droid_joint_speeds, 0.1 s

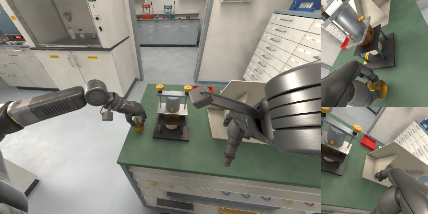R joints 133 32 -91 135 92 -94 109, 332 -78 194, 0 0 -100, 99 -13 0, 96, tips 15 -12 123, 23 106 124, 6 106 125, -10 40 66, -21 39 60. L joints 90 75 -84 121 92 -55 -4, 420 243 49, 0 0 -100, -65 76 0, 5, tips 15 -37 125, 24 -57 125, 6 -57 125, -10 -43 56, -22 -42 51. Torso joints 246. Base. Head 18 37. Camera 116 28 462, 71 24 -66, 30 -95 -2

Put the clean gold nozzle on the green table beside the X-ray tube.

[0.00, 0.00, 0.00, 0.00, 0.00, 0.00, 0.00, 0.00, 0.000, 0.000, 0.000, 0.000, 0.000, 0.000, 0.000, 0.000, 0.000, 0.000, 0.000, 0.000, 0.000, 0.000, 0.000, -0.13, 0.00, -0.05, 0.00, -0.11, 0.12, 0.02, 1.00, 0.000, 0.000, 0.000, 0.000, 0.000, 0.000, 0.000, 0.000, 0.000, 0.000, 0.000, 0.000, 0.000, 0.000, 0.000, 0.000, 0.000, 0.000, 0.00, 0.00, 0.00]
